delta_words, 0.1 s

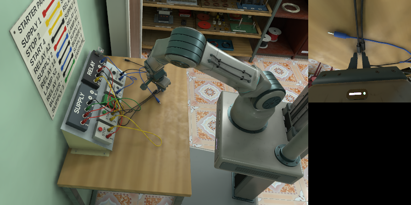R 86 877 822, 21 94 27, -76 -1 64, 13. Base. Camera 1692, 4 77 64, 100 -6 0

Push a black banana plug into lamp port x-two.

R right 0 close 13 B500500500
